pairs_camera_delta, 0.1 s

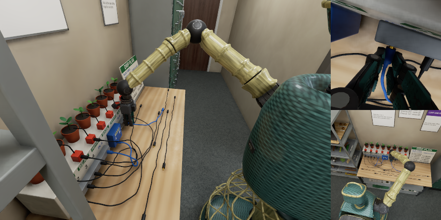R -220 75 926, -3 83 55, 13 -55 83, 14. Base. Camera 652, 3 -83 -55

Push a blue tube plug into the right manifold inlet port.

position x=-12 y=-1 z=+1 rotation rx=+0.0 ry=-0.1 rz=+0.2 grip=-14 | base forward=+0 left=+0 turn_left=+0.0
